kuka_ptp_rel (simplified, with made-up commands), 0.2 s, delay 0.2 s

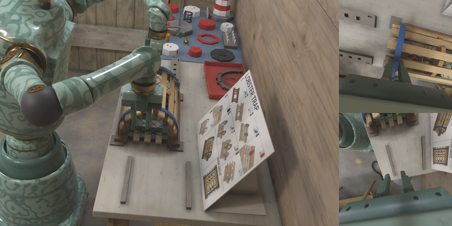R joints 136 62 -110 112 -110 114 -80, 461 -307 228, 0 1 -100, 100 0 0, 29. L joints 120 37 -101 109 -109 102 39, 481 145 165, 0 0 -100, 0 -100 0, 15. Torso joints 226. Base. Camera 506 -1212 956, 3 80 -60, 100 3 9

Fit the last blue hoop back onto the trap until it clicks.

R: PTP_REL {A1 -0.04, A2 -0.07, A3 0.00, A4 -0.08, A5 0.01, A6 -0.02, A7 -0.01}
L: PTP_REL {A1 -0.79, A2 0.00, A3 -0.25, A4 0.10, A5 -0.51, A6 -0.69, A7 0.43}
L: GRIP(0.3)
